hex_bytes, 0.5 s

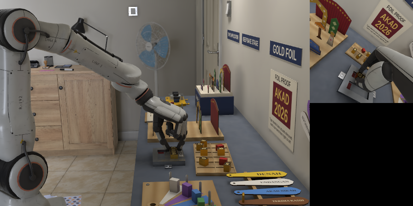R 48 459 1258, 5 100 2, 100 -5 1, 8, tips 21 47 176, 22 89 179, 9 65 89, -14 61 79, -31 59 72. Base. Camera 1298, -1 23 97, 100 3 0

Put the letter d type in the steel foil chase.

7FC8426FC8067FF7E4DC280576E8047F787D7FB8027F08248037E88317FF7ED826800800800
